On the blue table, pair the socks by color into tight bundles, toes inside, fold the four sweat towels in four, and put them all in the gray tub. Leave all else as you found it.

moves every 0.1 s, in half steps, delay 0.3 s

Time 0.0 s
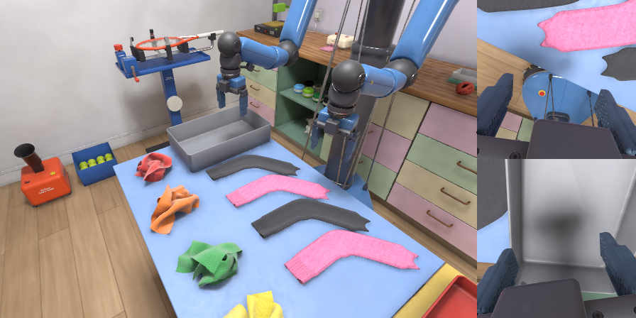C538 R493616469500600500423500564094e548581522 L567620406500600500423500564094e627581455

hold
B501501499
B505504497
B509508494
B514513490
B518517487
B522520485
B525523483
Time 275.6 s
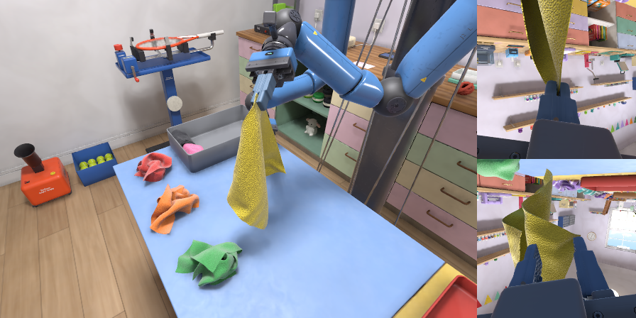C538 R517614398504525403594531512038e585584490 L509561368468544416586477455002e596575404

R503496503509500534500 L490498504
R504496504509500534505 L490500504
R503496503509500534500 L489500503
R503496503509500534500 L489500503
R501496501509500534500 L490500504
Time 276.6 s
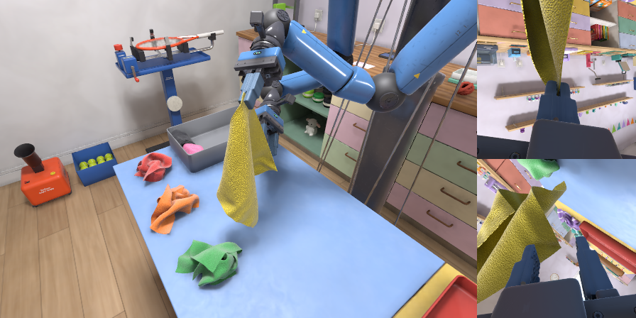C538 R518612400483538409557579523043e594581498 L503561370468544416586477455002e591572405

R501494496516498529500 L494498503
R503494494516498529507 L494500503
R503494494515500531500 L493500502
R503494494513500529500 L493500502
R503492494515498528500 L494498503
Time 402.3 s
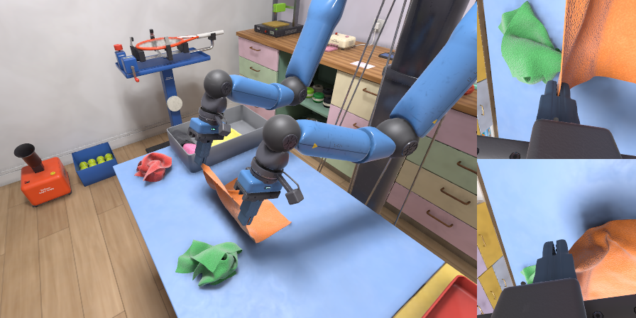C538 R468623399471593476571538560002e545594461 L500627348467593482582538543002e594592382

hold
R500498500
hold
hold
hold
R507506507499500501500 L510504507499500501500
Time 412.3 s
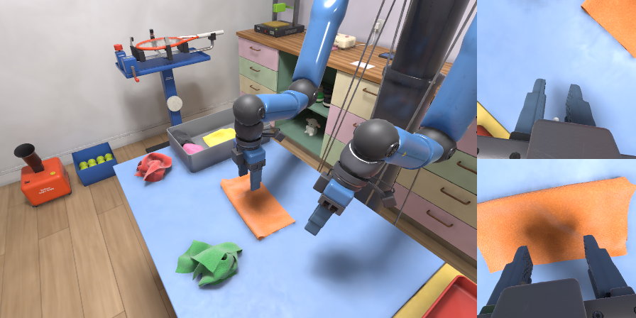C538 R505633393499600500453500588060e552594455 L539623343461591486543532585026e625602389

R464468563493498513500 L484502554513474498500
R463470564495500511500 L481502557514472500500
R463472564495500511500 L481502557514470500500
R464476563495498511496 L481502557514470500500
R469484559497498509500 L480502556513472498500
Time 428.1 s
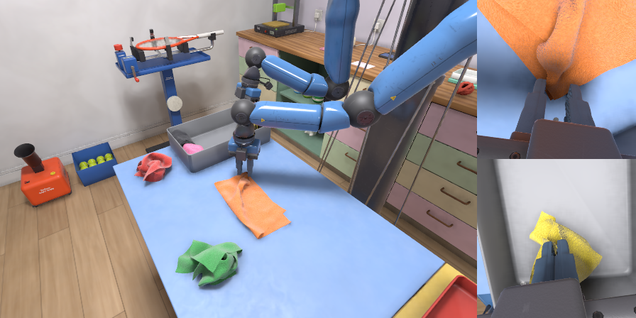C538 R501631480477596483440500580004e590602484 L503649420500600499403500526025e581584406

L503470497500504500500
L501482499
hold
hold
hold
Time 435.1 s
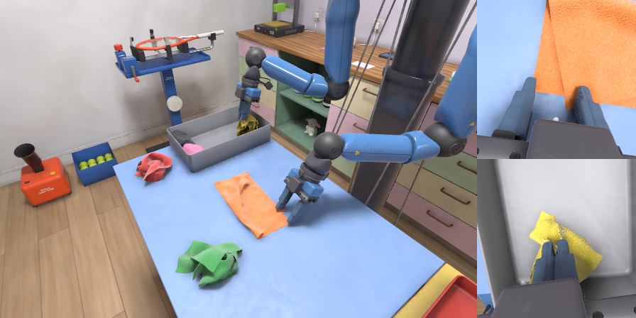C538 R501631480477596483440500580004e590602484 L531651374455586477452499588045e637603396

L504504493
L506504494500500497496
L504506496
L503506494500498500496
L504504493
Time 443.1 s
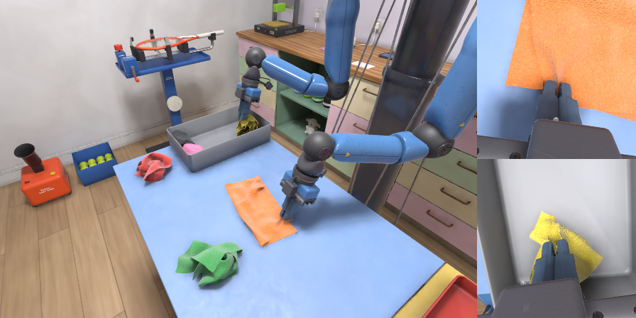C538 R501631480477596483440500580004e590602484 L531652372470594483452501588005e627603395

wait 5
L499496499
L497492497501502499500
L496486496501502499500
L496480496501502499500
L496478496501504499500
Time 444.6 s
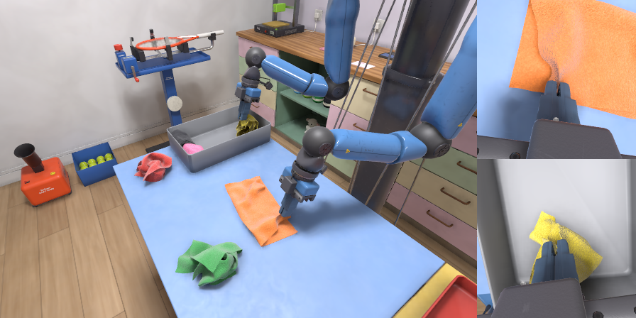C538 R501631480477596483440500580004e590602484 L530645370470594485455500589002e625602394

L503486486500506500500
L503488489500504500500
L501494493500502500500
hold
hold
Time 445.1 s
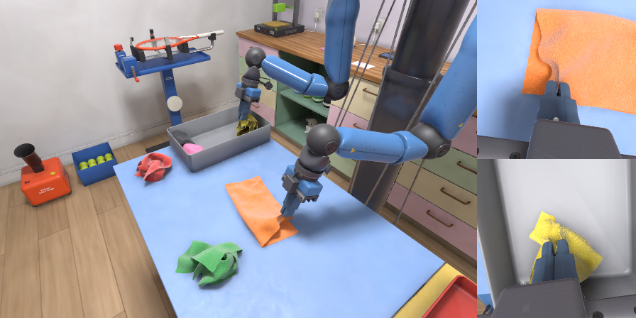C538 R501631480477596483440500580004e590602484 L530642367469594487460500592002e624602393

hold
L501506499500502500500
L504512496
L504516493499502501500
L503518494
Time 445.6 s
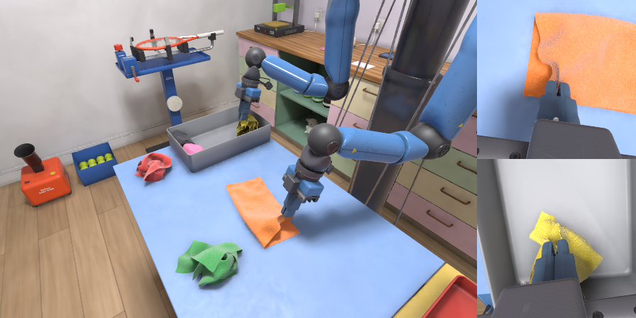C538 R501631480477596483440500580004e590602484 L530642366469594487461500592002e624602393

L504518496499502501500
L503516497
L503518500
L503518503
L504516504
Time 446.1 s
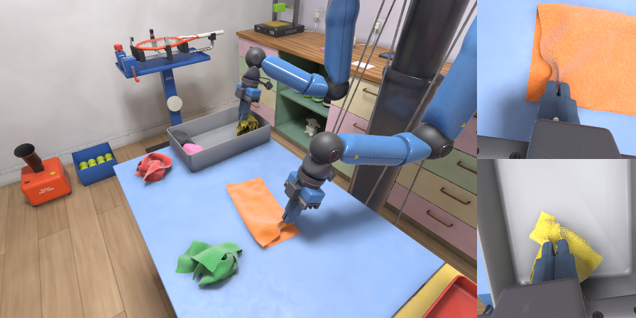C538 R501631480477596483440500580004e590602484 L531646365468594487462500593002e626602393

L506514503
hold
hold
hold
hold
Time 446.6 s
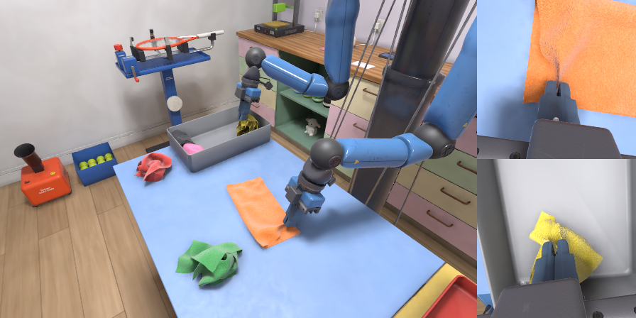C538 R501631480477596483440500580004e590602484 L532651365468594487462500593002e628603394

L500500500500500500510
L500500497500500500508
L501500496
L503498494501502499513
L503500494
L503500494500500500510
L503500494
L503498494500500500506
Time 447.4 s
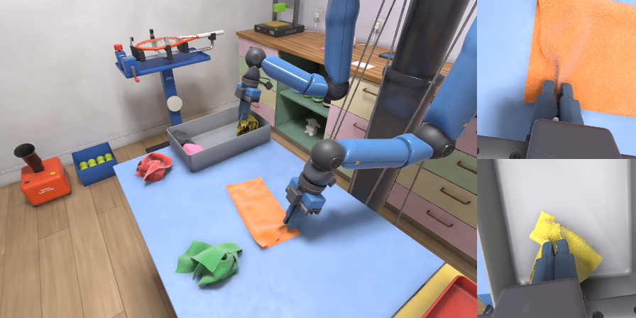C538 R501631480477596483440500580004e590602484 L533650364468594488463500593010e628603393

hold
L501494499
L501482499
L503470497500500500504
L503464497
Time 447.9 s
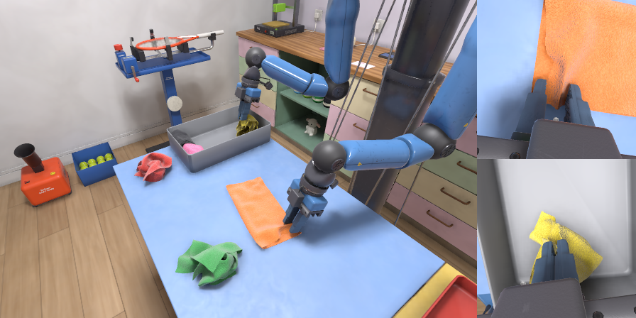C538 R501631480477596483440500580004e590602484 L533650363468594488463500593024e628603393

L504460496500502500500
L515456493500506500500
L527454490499508501500
L538456487499512504500
L544456486500514503500
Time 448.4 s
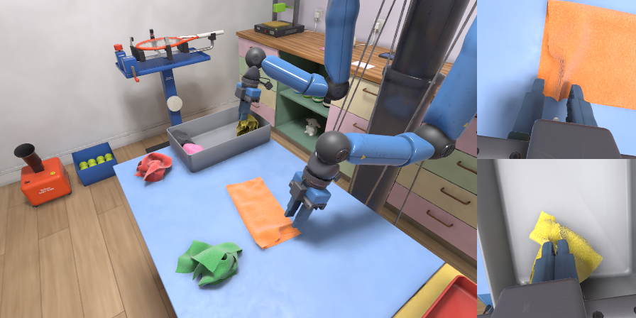C538 R501631480477596483440500580004e590602484 L535640362468594488465500594028e628603393

L541462486499512501500
L532472489499510501500
L517484494
L504494499500502500500
hold
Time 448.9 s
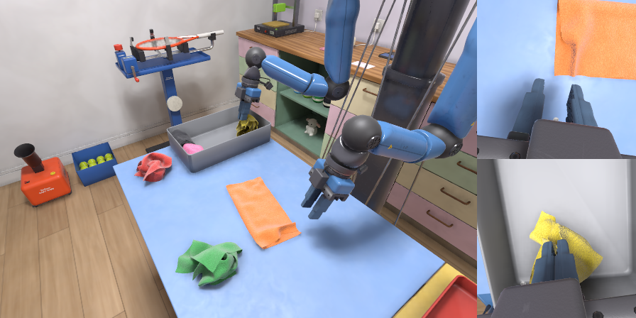C538 R501631480477596483440500580004e590602484 L545629358464593491476500597028e634603395

hold
R500494500 L500496500
R500482500e499484499 L500484500e500484500
R500466500e500466500 L500466500e500466500
R500454500e497458500 L500454500e500458500
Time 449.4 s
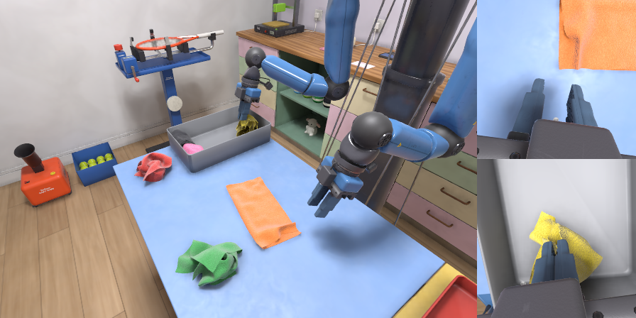C538 R501630480477596483440500580004e590602484 L546628358464593491476500597028e634603395

R501452501e497460500 L500450500e499458499
R501454501e497460500 L500452500e499460499
R500460500e500460500 L500460500e500460500
R500462500e500460500 L500464500e501460501
R501468499e503460500 L500470500e504460501
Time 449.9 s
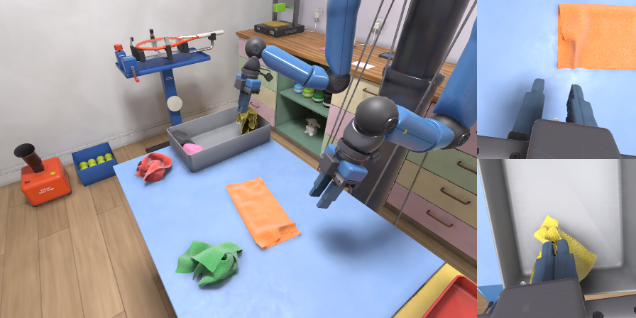C538 R501620480477596483440500580004e589591484 L546617358464593491476500597028e634592395

R501484499e506470500 L500482500e506470503
R500496500
hold
L500500500
hold
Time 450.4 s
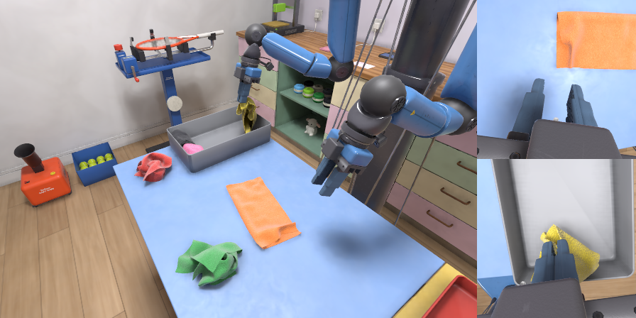C538 R501612480477596483440500580004e590583484 L546609358464593491476500597028e634584395

hold
hold
hold
R491484492497500503500 L503498497500502503500
R480468483494498506500 L506496494499502507500
R474458478492498509500 L507494493497504509500
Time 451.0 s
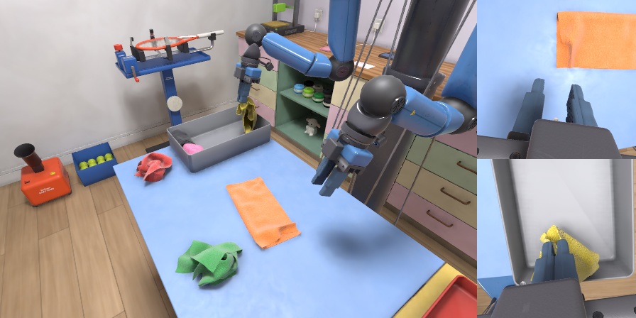C538 R501612480477596483440500580004e590583484 L546609358464593491476500597028e634584395

R471450475490498510500 L507494490497506509500
R468446472492498511500 L507494490499504510500
R465444470490498513500 L507494490499504510500
R465446467489498512500 L507494490497506511500
R465448467489496512500 L505494491496508513500
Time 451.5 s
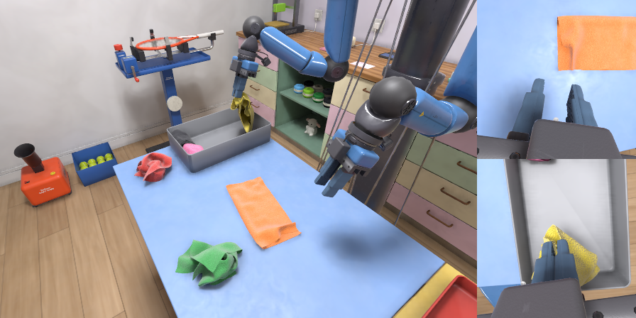C538 R495602474470592476439500579004e583584485 L547608356457590491480500598028e638584397

R470454465490496513500 L504494496499508513500
R475460462490494513500 L501492499499508513500
R479462452489490512500 L500492503499510516500
R485464441489488512500 L499492504499510518500
R492466431489488512500 L497492503499510518500
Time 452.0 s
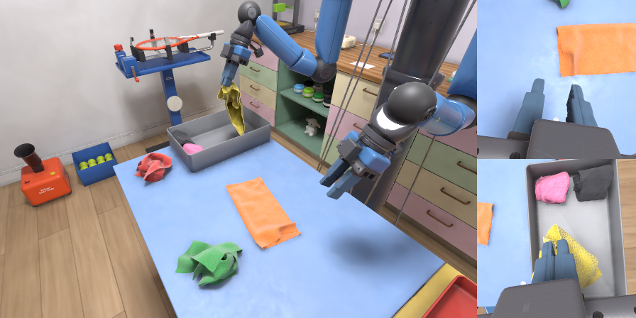C538 R485587464460585466436500577004e573584485 L549607354446584493487500599028e643584401

R497468425489488512500 L496490504499512518500
R504472424487488510500 L497490506498512520500
R510476423487488510500 L497492506499512518500
R517482430490490510500 L496492507500512517500
R521488437493490507500 L496492507502510516500
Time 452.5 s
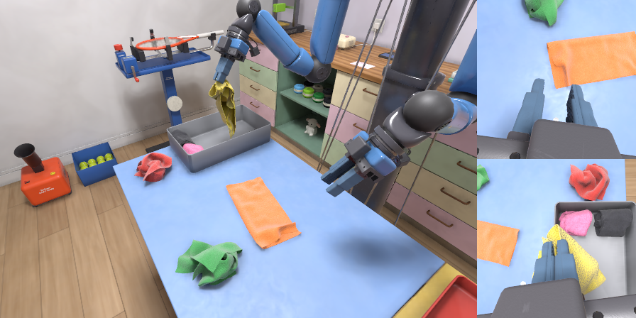C538 R483578444456576453428501569004e570584484 L548604355431573499498500600028e647583406

R526492439493488504500 L496492507502510516500
R530494437494488503500 L495492509500510514500
R534494433494488503500 L493490510502510513500
R535494431494488503500 L493490510503510514500
R538496431496488501500 L493492510502510513500
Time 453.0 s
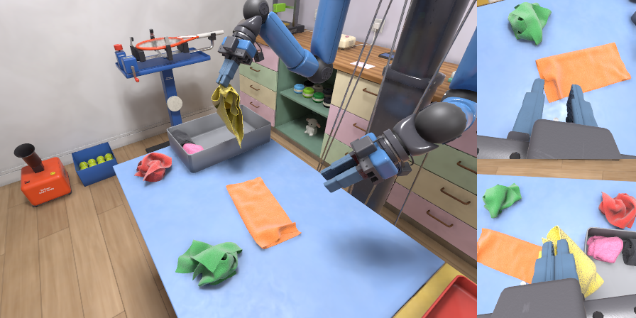C538 R489575428456570444422501562004e572584484 L547602357422562506508500600028e648582408

R538496431497488503500 L493492510502508513500
R536496434497490503500 L493492510502508513500
R534496439496490501500 L496492510502508510500
R531496444496492501500 L495492509502508510500
R529496450496492501500 L495494509502508510500
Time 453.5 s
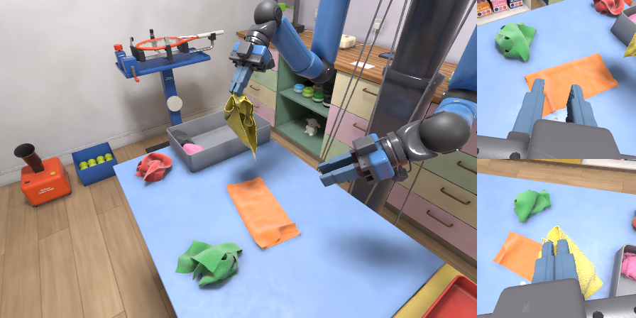C538 R499574408460567437416500554004e572584483 L545600360416552515517500599028e648582409

R525496457496492501500 L496494507502506507500
R519498466 L497494506500504506500
R512498481 L497498503
R504498496500498500500
hold
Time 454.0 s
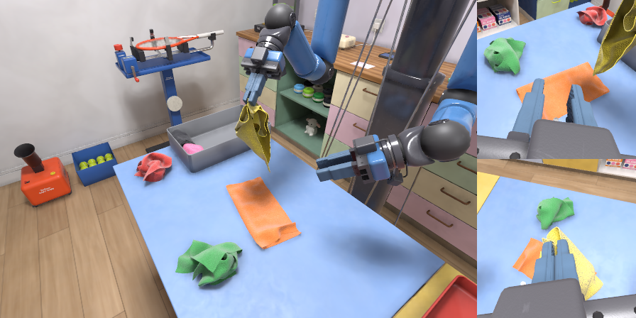C538 R507573394464564433412500548004e571584480 L544598362413545521523500597028e647582409

hold
hold
hold
hold
hold
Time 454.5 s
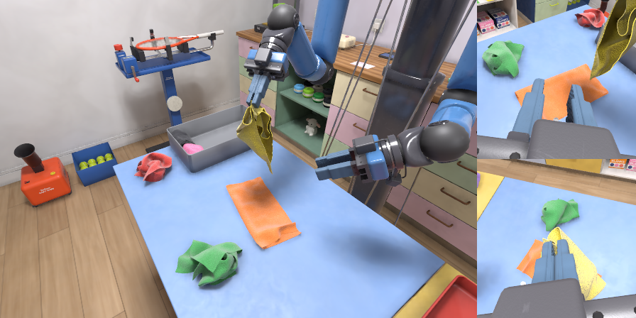C538 R508573393464564432412500547004e571584480 L543598362413544521524501597028e647582409

hold
hold
hold
hold
hold
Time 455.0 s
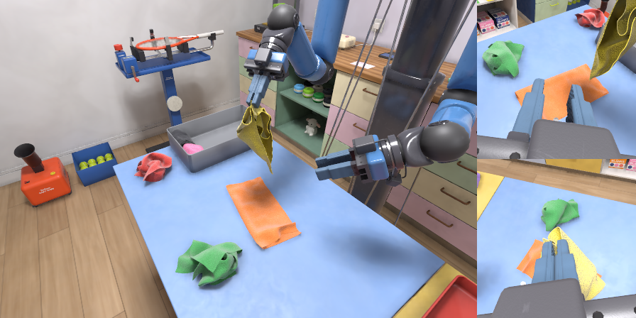C538 R508573393464564432412500547004e571584480 L543598362413544521524501597028e647582409

hold
hold
hold
L494512506500506497500
L488524513500510494500
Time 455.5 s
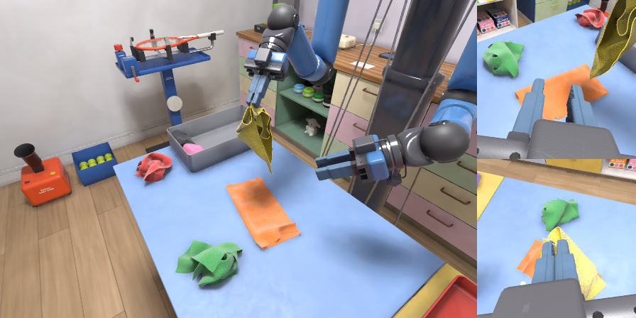C538 R508573393464564432412500547004e571584480 L543598362413544521524501597028e647582409

L482532516498514493500
L482536519497516492500
L481538517497516492500
L482538516497514492500
L485532516498514493500
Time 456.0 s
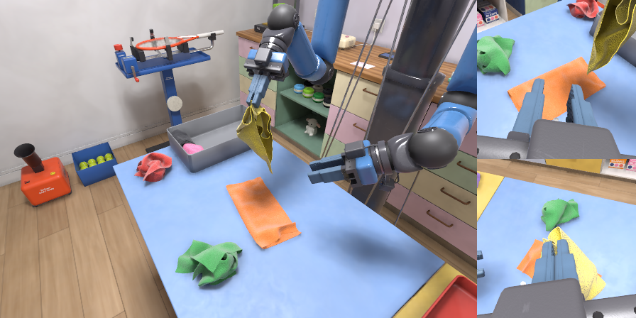C538 R508573393464564432412500547004e571584480 L539606366419549530535500594028e645583405

L486526514498512493500
L493514507499506496500
hold
L500500500
hold
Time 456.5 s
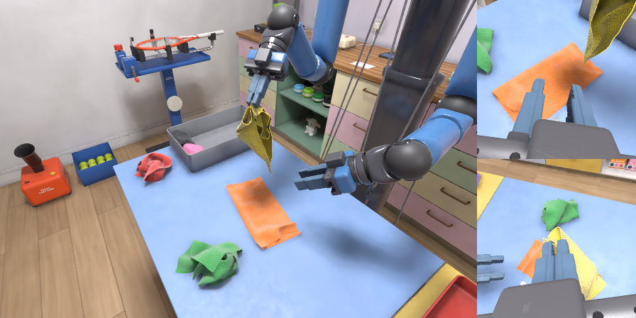C538 R508573393464564432412500547004e571584480 L536613369425554537544499590028e640584400

hold
L494502506503508503500
L490504513503516506500
L488506519506520506500
L485506522507524507500
L485506522507526507500
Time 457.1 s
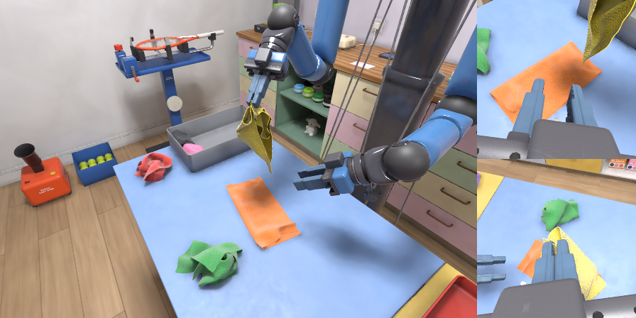C538 R508573393464564432412500547004e571584480 L535613370425553541548499588028e638584398

L483508523507528507500
L482508524507528507500
L482508524507528507500
L482508524509528508500
L483508523509528508500
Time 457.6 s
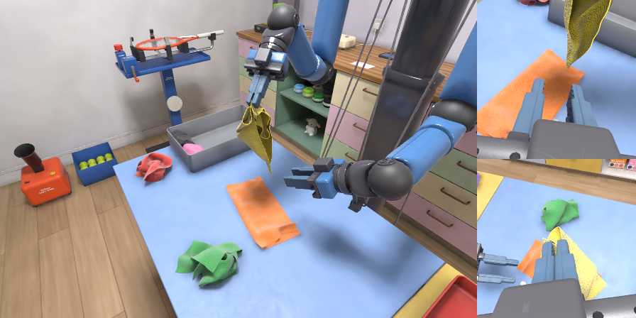C538 R508573393464564432412500547004e571584480 L530616376435544561568498574028e629584390

L485506522506526508500
L483506520506524508500
L485506519506522506500
L490504516504518504500
L495502509503510503500
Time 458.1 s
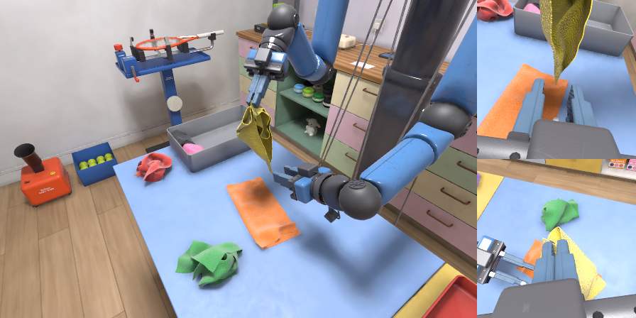C538 R508573393464564432412500547004e571584480 L525618383452534581586500551028e617581382

hold
hold
hold
L497502509
L493506516
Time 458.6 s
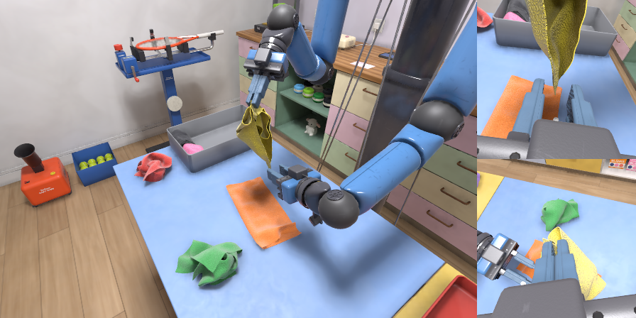C538 R508573393464564432412500547004e571584480 L523619386458531586590500544028e611579379

R500500500 L491508521
L491510524
L491510524499500499500
L492508523
L493506521
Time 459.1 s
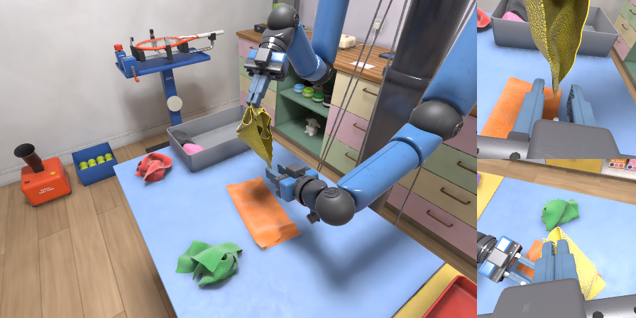C538 R508573393464564432412500547004e571584480 L521621390458531586590500544028e611579380

L493506519
L496504510
hold
hold
hold
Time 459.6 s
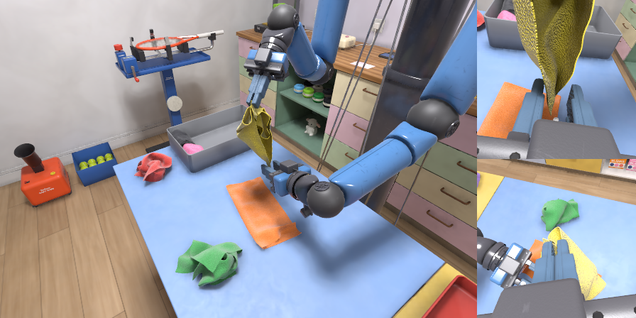C538 R508573393464564432412500547004e571584480 L519622395459531585590500544028e610579382

L500498500500500500472
hold
hold
hold
hold
hold
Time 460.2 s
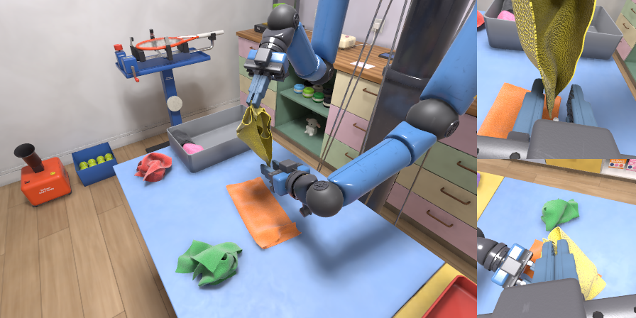C538 R508573393464564432412500547004e571584480 L519622395459531585590500544021e610579382

hold
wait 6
L501498499
L505490491496496504500
L510482481490490510500
L514474471486488514500
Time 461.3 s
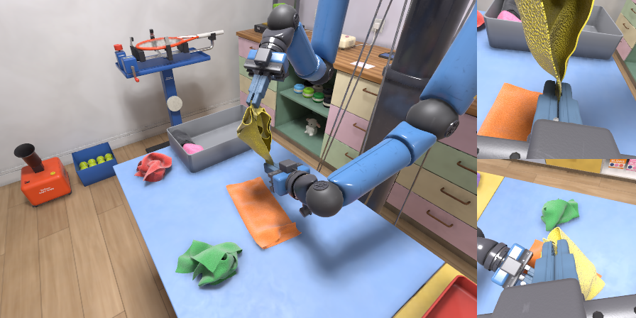C538 R508573393464564432412500547004e571584480 L520622395458532585590501544005e611580382

R503496500 L515470467485488516500
L515466464483486517500
R500498500 L516464463482484519500
L516464463482484519500
R500498500 L515462464481484517500
